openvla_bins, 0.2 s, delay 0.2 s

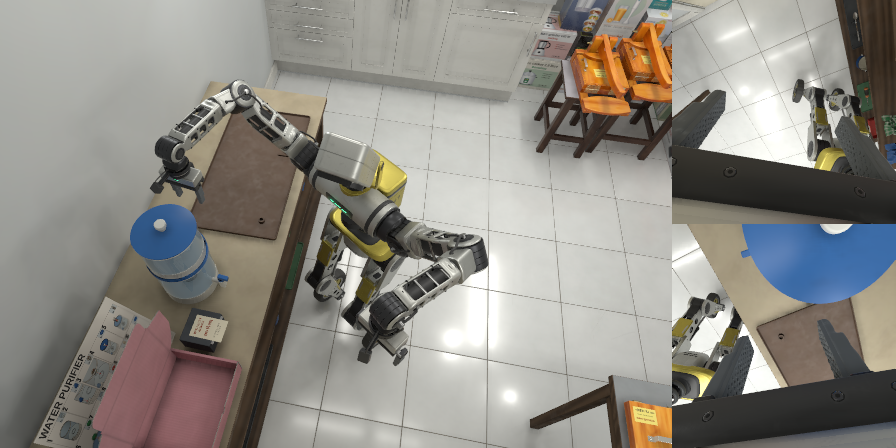R -442 -86 1381, -1 53 85, -94 -29 17, 65. L 103 287 1100, -1 53 85, -70 -61 38, 110. Base. Camera 1591, 1 -53 -85

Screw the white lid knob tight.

done
